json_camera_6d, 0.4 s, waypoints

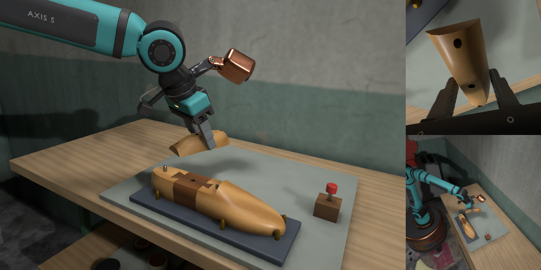R 2 11 633, 35 78 51, -54 -28 79, 48. Base. Camera 1156, 3 -94 -33
{"arm": {"position": [0.002, 0.011, 0.633], "rotation": [-0.770, 0.551, -0.323, -0.537, -0.285, 0.794], "gripper": 0.048}, "base": [0.000, 0.000, 0.000]}

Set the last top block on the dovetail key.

{"arm": {"position": [-0.010, 0.014, 0.590], "rotation": [-0.286, 0.692, -0.663, -0.951, -0.119, 0.286], "gripper": 0.038}, "base": [0.000, 0.000, 0.000]}
